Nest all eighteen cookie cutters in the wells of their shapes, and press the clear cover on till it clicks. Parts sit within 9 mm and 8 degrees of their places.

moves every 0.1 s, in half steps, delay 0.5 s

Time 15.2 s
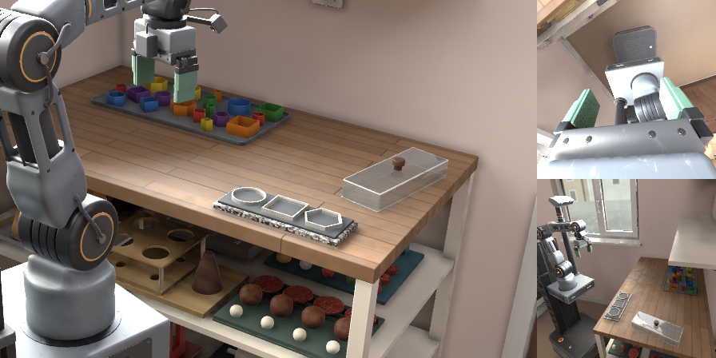C525 R465627598500600500571500430094e423591526

hold
B500500503
B498500510
B497500520
B495500531
B494500541
B492500550
R498500500 B491500557
B489499564
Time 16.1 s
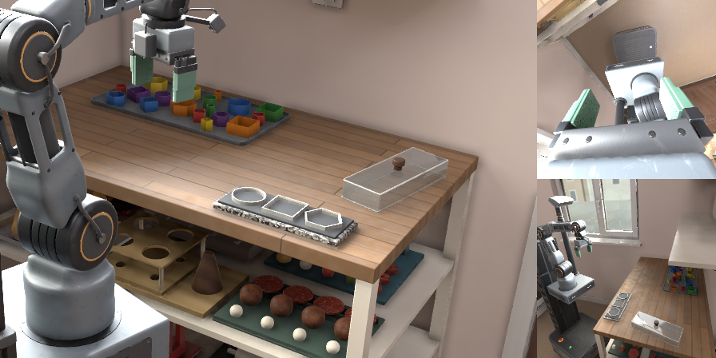C525 R464627599500600500573500431094e423591526

B488499570
B488499575
B488499578
B487499581
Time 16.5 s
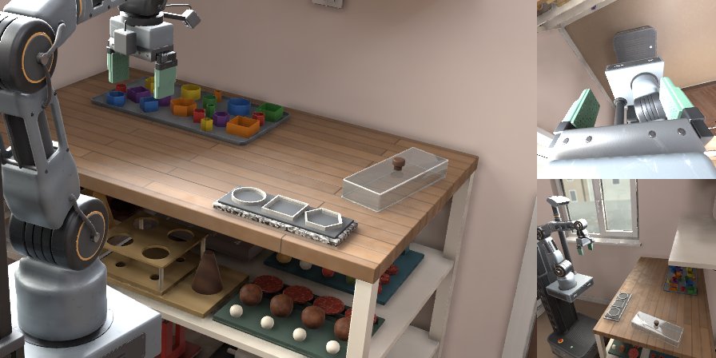C525 R454627601500600500581500441094e423591524

B486499583
B486499583
R500500500 B487499581
B487499578
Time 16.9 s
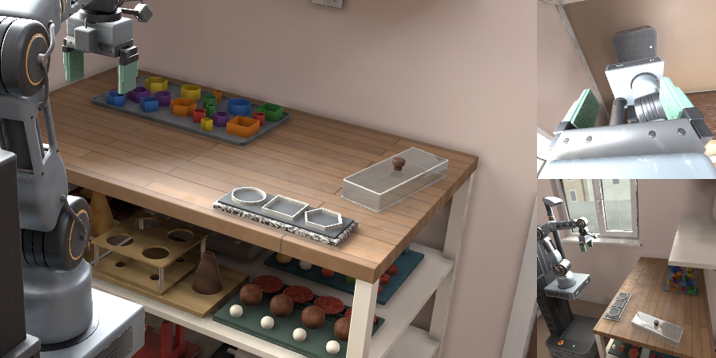C525 R436627602500600500591500459094e422591520

B488499574
B489499569
B490499563
B491499555
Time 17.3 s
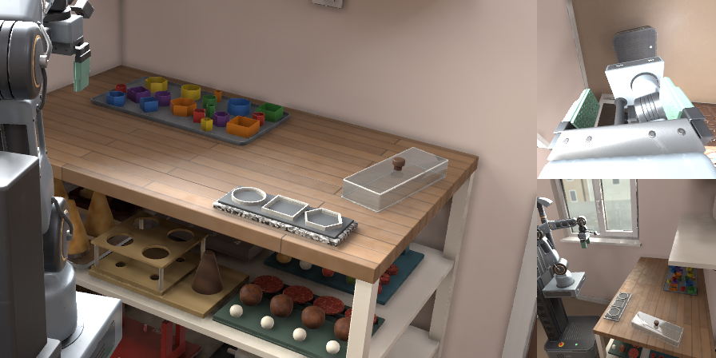C525 R417627598500600500598500482094e423591515

B492499547
B494499538
B495500528
R502500502 B497500518
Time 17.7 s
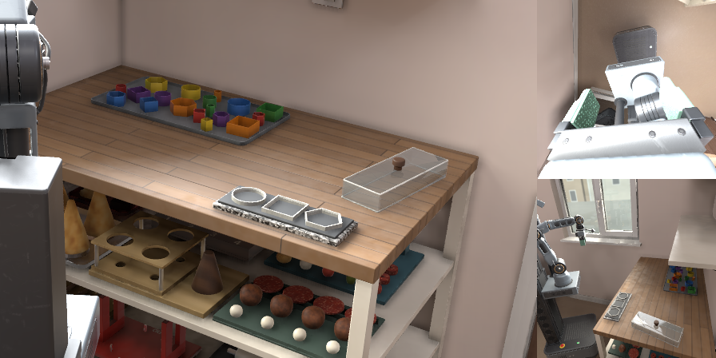C525 R400627591500600500600500504094e424591511

B499500509
B505500506
B516500512
B530500524
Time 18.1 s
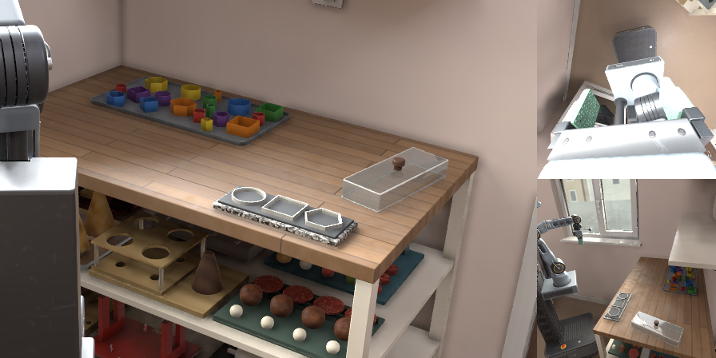C525 R391627584500600500598500517094e426591509

B542501537
B551502546
R498500500 B558503550
B563503552
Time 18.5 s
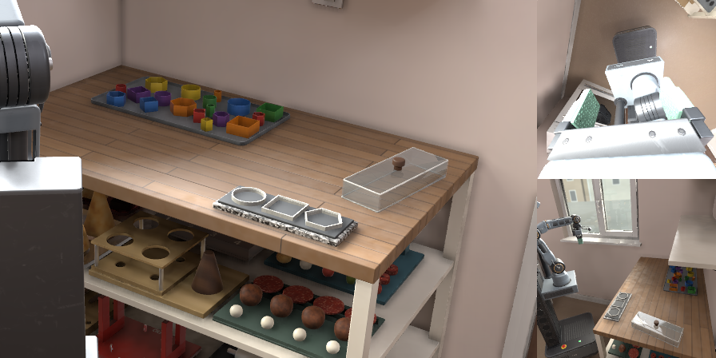C525 R390627584500600500598500520094e426591509

B564503552
B562503550
B556503546
B549502539
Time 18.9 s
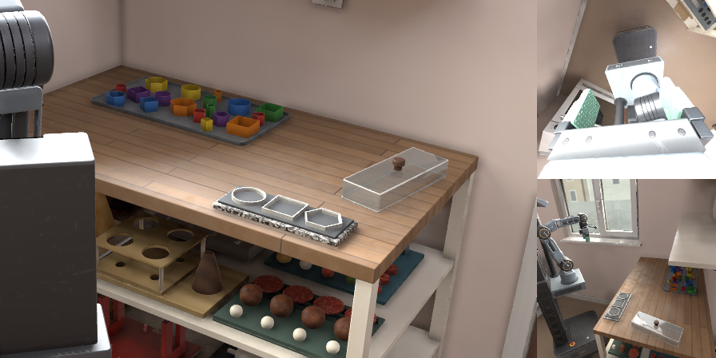C525 R378627599500600500595500531094e423591525

B538501530
B526501519
B512501510
B504500498
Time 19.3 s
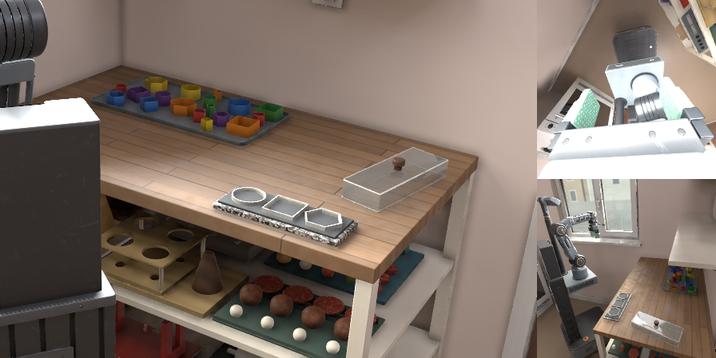C525 R358627618500600500590500545094e414591552

B503500488
R500500502 B506500477
B510500468
B513500459
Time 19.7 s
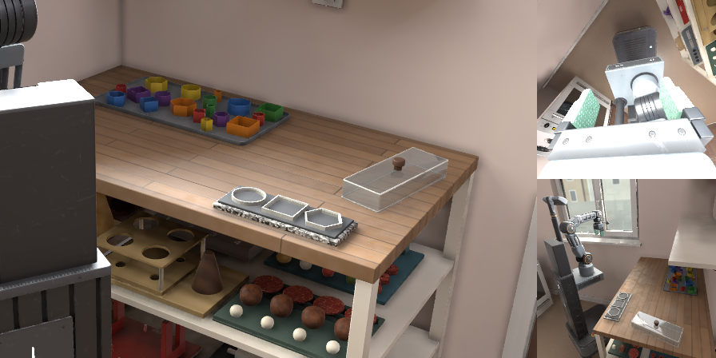C525 R346627627500600500586500552094e406591568

R500500502 B516500451
B518499443
B521499436
B523499431
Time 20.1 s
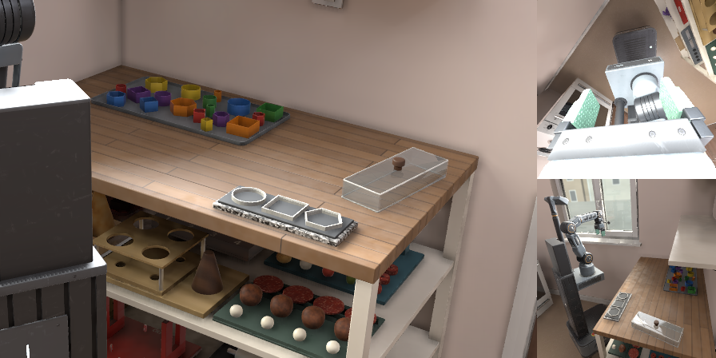C525 R348627630500600500588500548094e405591569

B525499427
R502500500 B526498421
B527498417
B527498415
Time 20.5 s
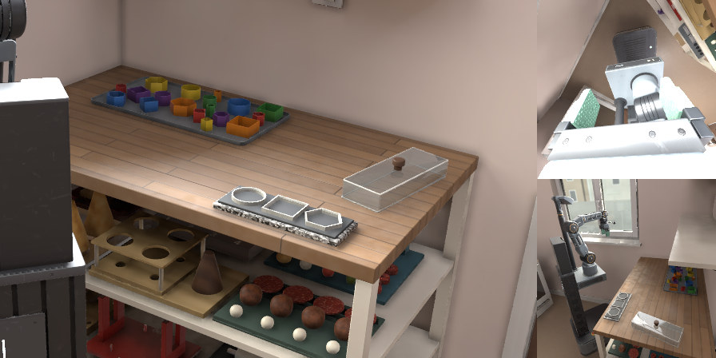C525 R354627643500600500594500535094e402591574

B527498416
B528498416
B528498418
B527498420
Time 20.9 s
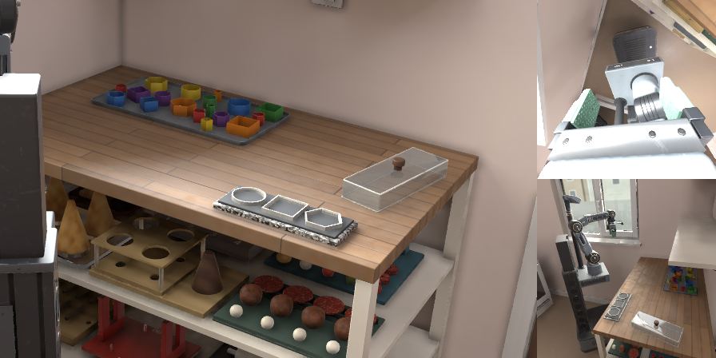C525 R366627661500600500599500513094e398591582

B525498424
B523498429
B521498436
B519498443
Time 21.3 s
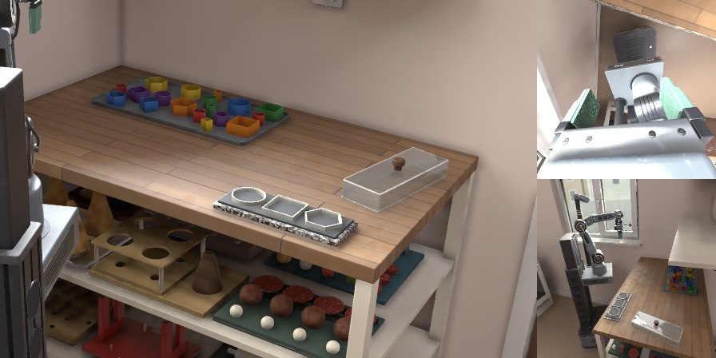C525 R384627676500600500599500489094e395591592

B517499451
B515499459
B512499467
B508499476
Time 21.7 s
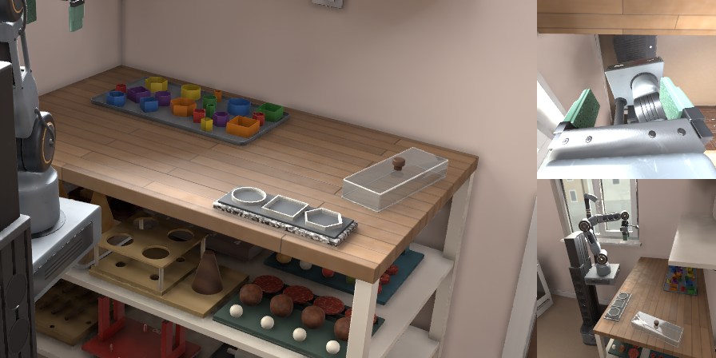C525 R403627686500600500594500467094e395591602

B504499486
R498500500 B502499494
hold
hold
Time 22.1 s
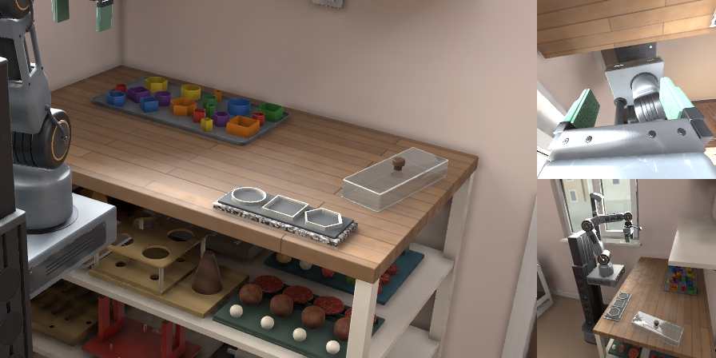C525 R416627690500600500589500454094e396591608

hold
hold
hold
R508510510500502500460 B500500500
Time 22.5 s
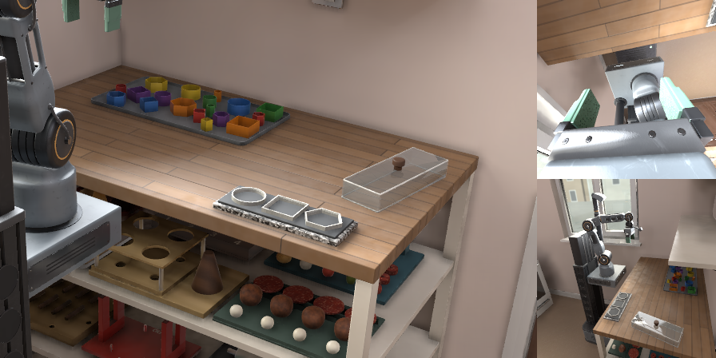C525 R419627691500600500587500451094e397591610

R522524524500504500460
R536540543500506500460
R547552555500508500500
R553560564500508500500
R557562565500508500500
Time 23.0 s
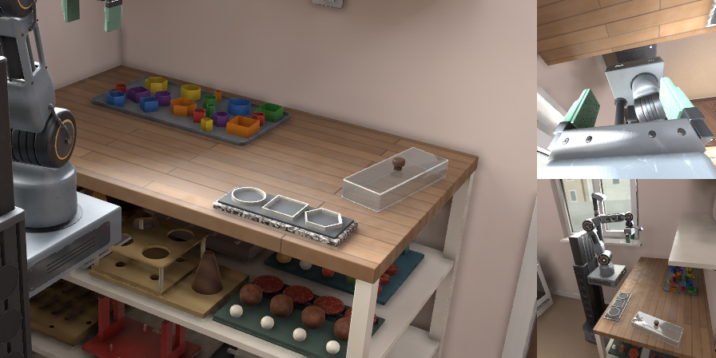C525 R419627691500600500587500451094e397591610

R558562567502508498500
R558564567502510498460
R558564567502510500460
R558564569502510500461
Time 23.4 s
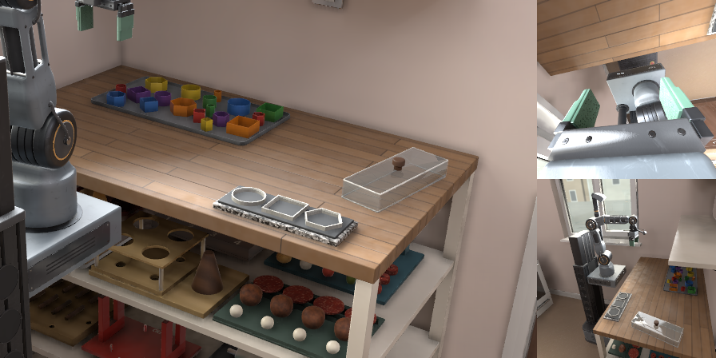C525 R426635699499600500585500447094e398588620

R558562569502510500500
R558564569500510498500
R558564569500508498500
R556564570502508500500
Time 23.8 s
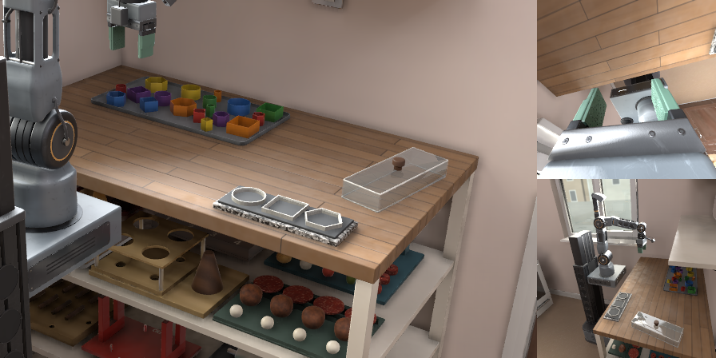C525 R438648713500600500581500442067e405587637

R556562570502510500500
R558562567502510500500
R558564569502510498500
R558564567502510498500
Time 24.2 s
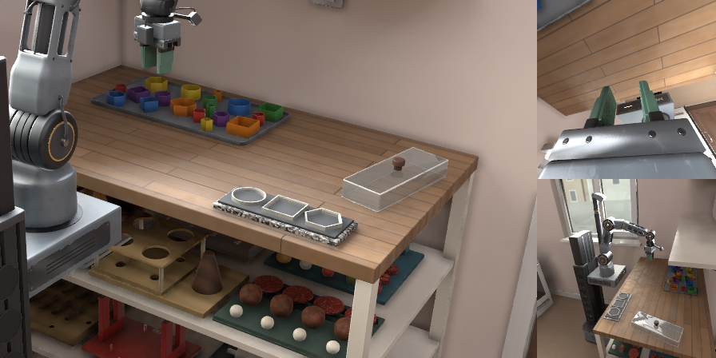C525 R450662728499600499577500436034e414591655

R553558564502508500500
R547552557502508500500
R536538543
R522524528500504498500
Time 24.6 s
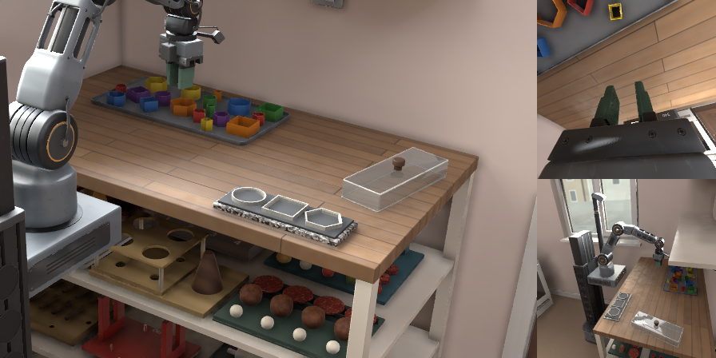C525 R463675742499600500573500431028e424600672

R511510514
R504504507
R500500502502500500500
hold
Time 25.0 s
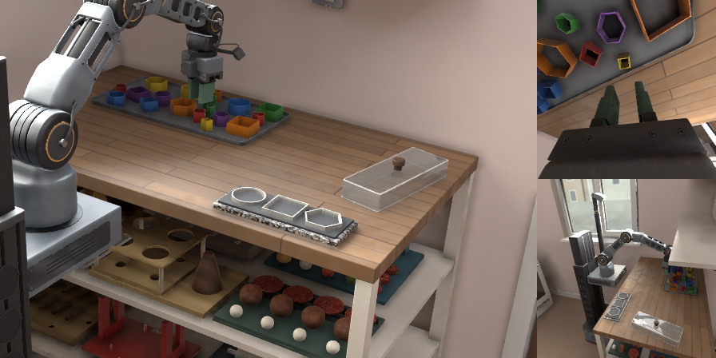C525 R474688755499600500568500427028e433614685

hold
hold
R502514500
R504528499500498500500
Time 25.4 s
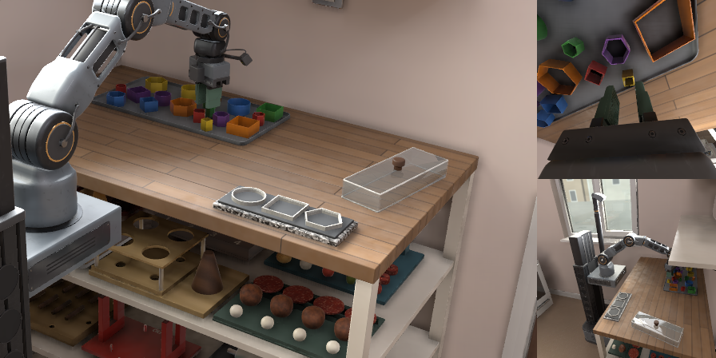C525 R477691759500600499567499425028e435620689

R506534499
R506532501
R504536499
R502538500500500500495
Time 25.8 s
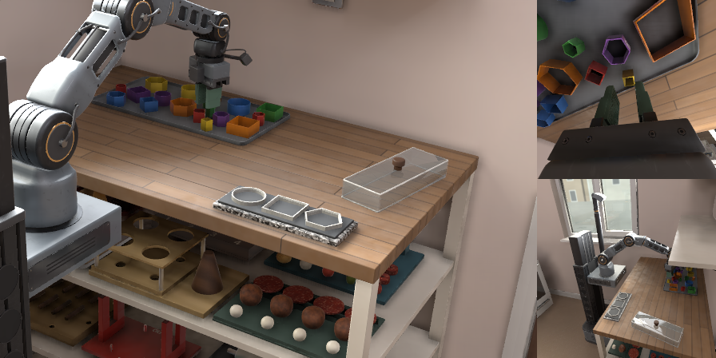C525 R477691759500600500567500425028e435620689

R500528500
R500514500500500500495
R500506500500500500495
hold
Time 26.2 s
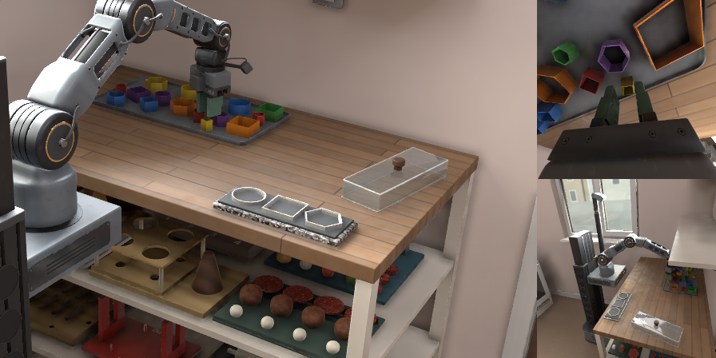C525 R478697759500600500567500426028e436622690

R500500500500500500495
hold
R500500500500500500495
hold
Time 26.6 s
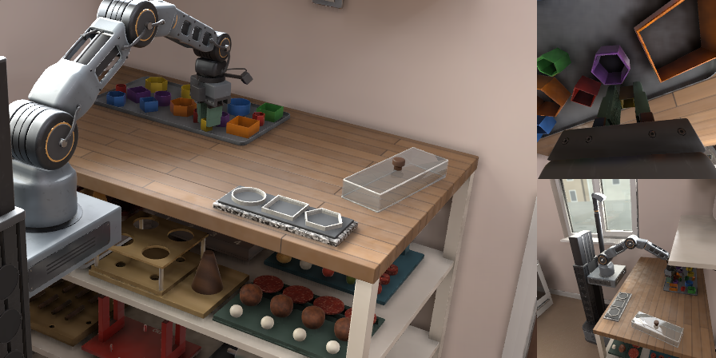C525 R478703759500600500567500426023e437624691

R500500500500500500495
hold
hold
R500478500
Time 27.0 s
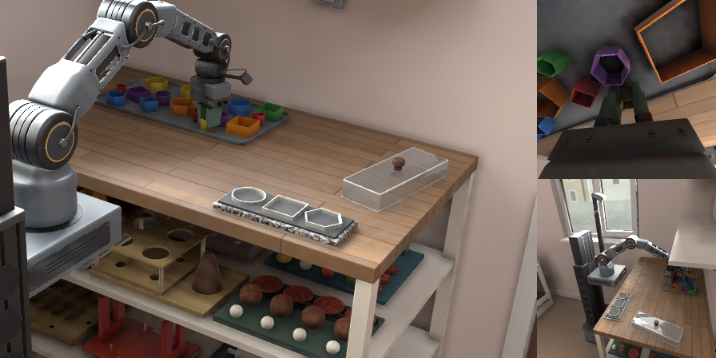C525 R478704759500600500567500426020e437624691

R500456498
R504446489
R511452475500498502504
R522458452500496502500
R530462430500494500500
R536470412498492500500
R542480403498490500500
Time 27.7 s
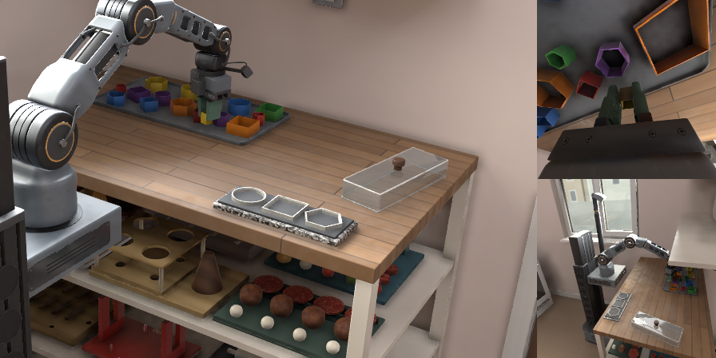C525 R478698759500600500567500426020e437623690

R543490398500490500500
R543496396500492500500
R543500396498492500500
R545500398498492498500
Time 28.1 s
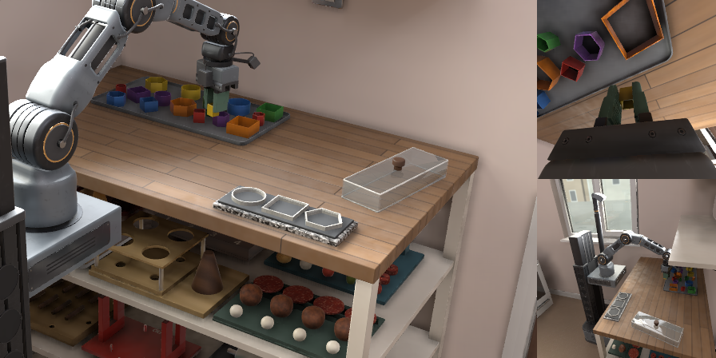C525 R483689747500600501570501428020e437614683

R545500398500490498500
R545500396500490500500
R543500398498492500500
R543498398498492500500
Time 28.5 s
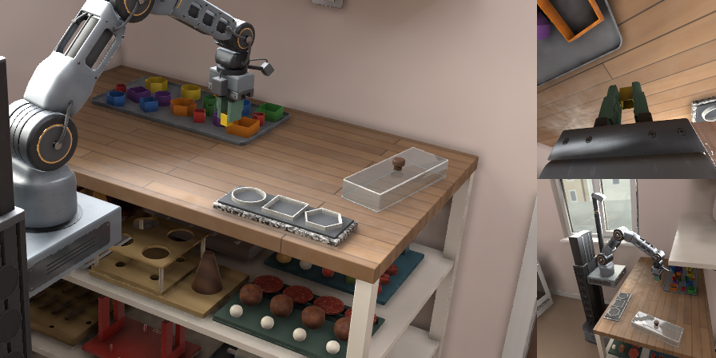C525 R492687725500600501574501433020e438605671

R543500398500492500500
R545500396500492500500
R545500398498490500500
R543500398498490498500
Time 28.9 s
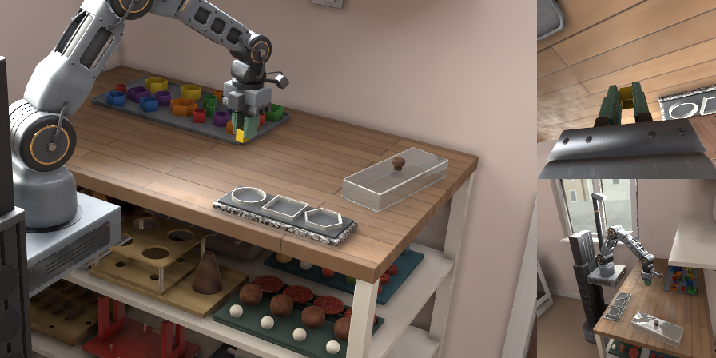C525 R502687703500600501579501439020e439601660

R543500398500492498500
R544500400500492500500
R538500412500492500500
R531502428498494500500
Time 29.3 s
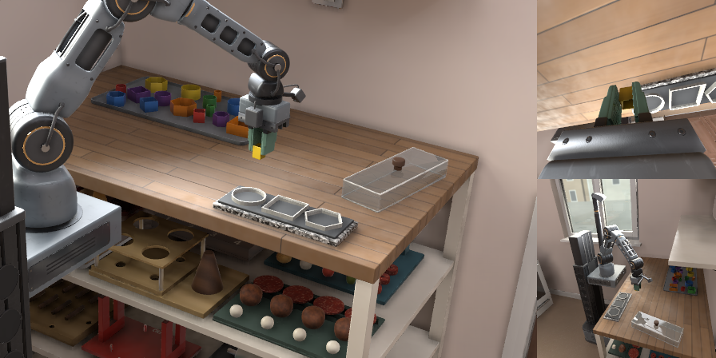C525 R511687681500600501583501444020e441599652

R522504450498496500500
R515510468
R507508484
R503504495500500498500
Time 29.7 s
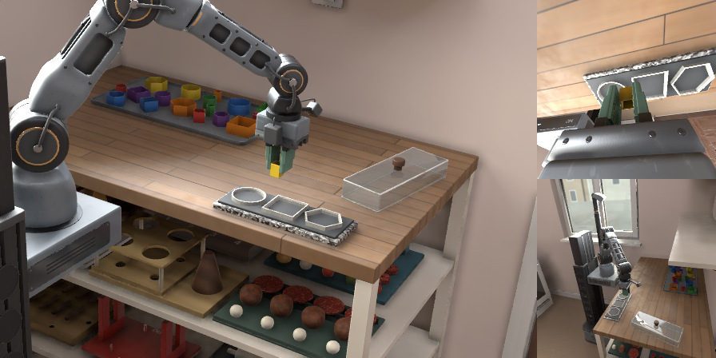C525 R520687659500600501586501449020e445600644

hold
hold
hold
R498514498
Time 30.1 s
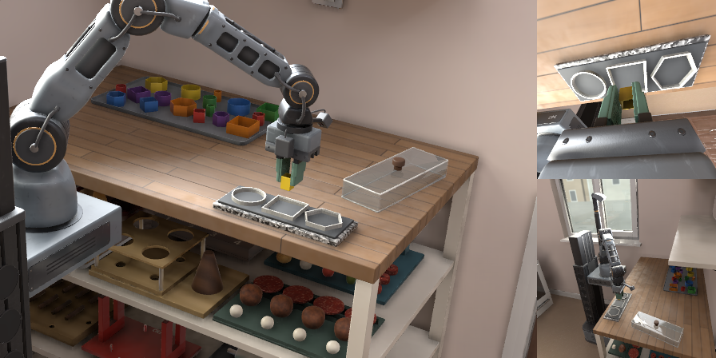C525 R524689649499600500587501452020e449602640

R498528498500498502500
R500544498
R500548498
R498540498
R500524500
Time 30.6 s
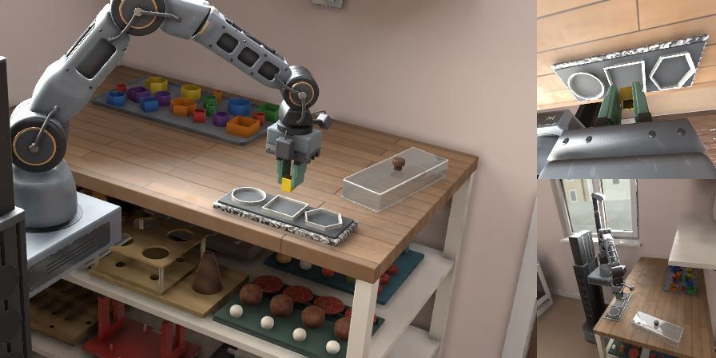C525 R525689649500600500588500452020e449602640

hold
hold
R500504500500500500510
R500504500500500500508
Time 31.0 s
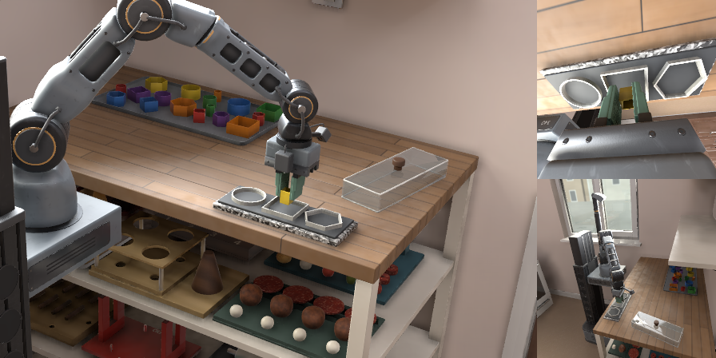C525 R524697649499600500588501452020e452604640

hold
hold
hold
hold
R500494500
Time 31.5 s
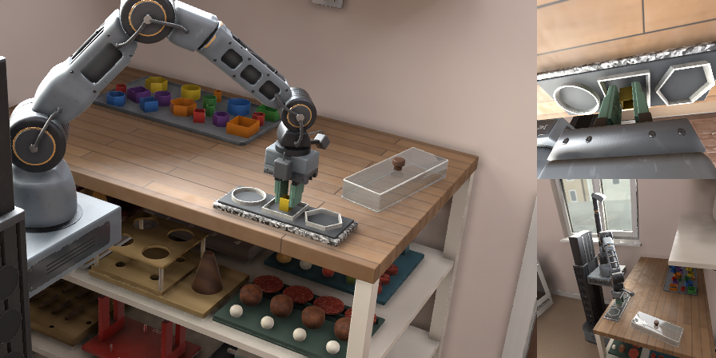C525 R524700649500600500588500452020e453605640

R500478500
R498460502500500500508
R494452511500504500500
R490458527500506500500
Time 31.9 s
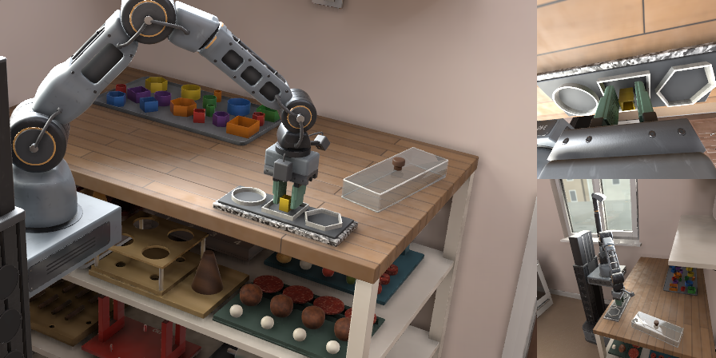C525 R524700649500600500588500452028e453606640

R480476549500512500500
R470492570500516500500
R464500588500522500500
R458500599500524500500
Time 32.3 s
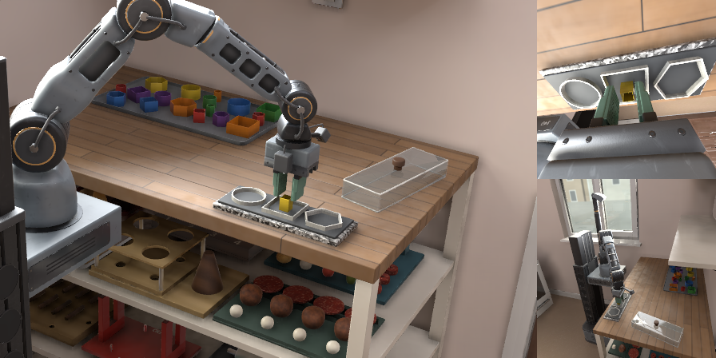C525 R524695649500600500588500452028e452604640

R455500604500526500500
R455500604502526500500
R455500604502524500500
R456500606500524500500
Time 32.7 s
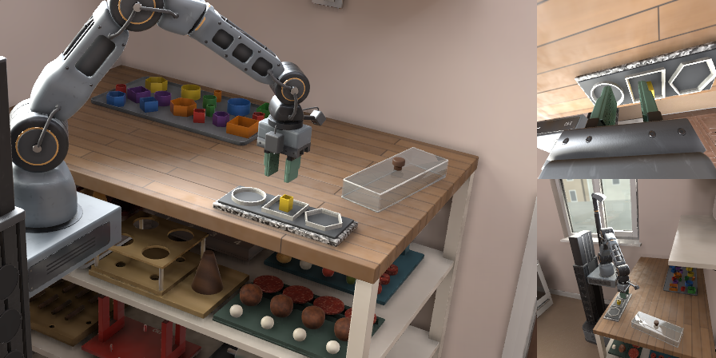C525 R519690661500600500583500444036e447601643

R456500606500526500500
R457500604502526500500
R457500604502526500500
R457500604500526502500
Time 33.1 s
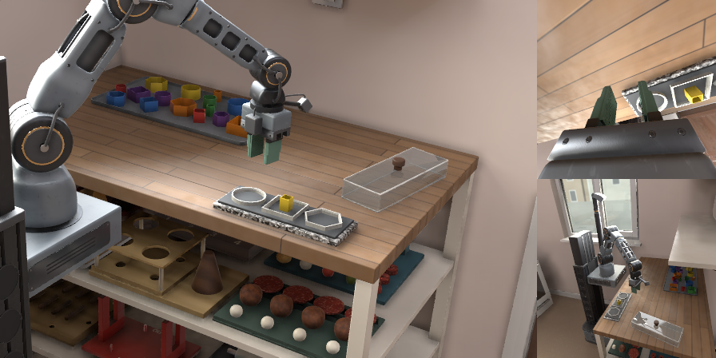C525 R510690683500600500570500429036e443600651

R457500604500524502500
R455500604500524500500
R456500606502526500500
R457502604502526500500
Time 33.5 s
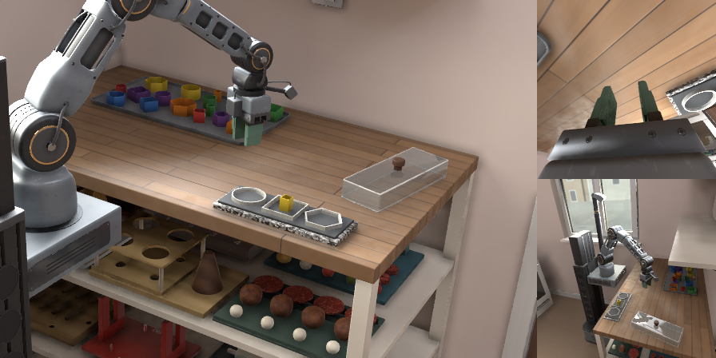C525 R501690706500600500556500417036e440601660

R457502604502526500500
R456500606500526500500
R456500606500524500500
R459504601502524500500
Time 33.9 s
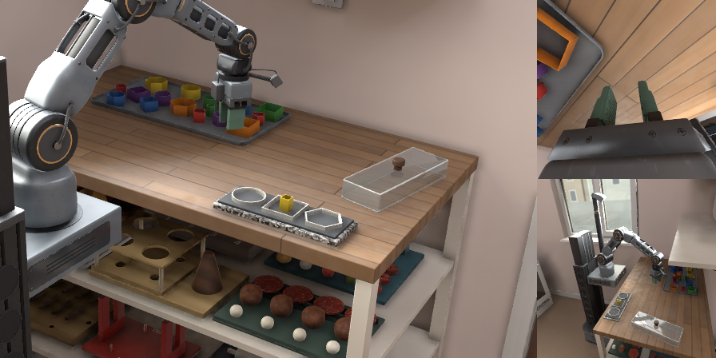C525 R491690728500600499540499408036e438606670

R464512590502522500500
R469518574500518500500
R479520552500512500500
R486518532502508500500
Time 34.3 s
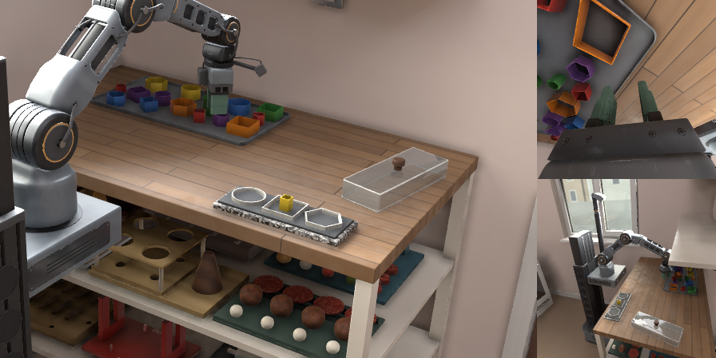C525 R482690751500600499521499402036e437614682

R495512515
R499506506
hold
R500500500
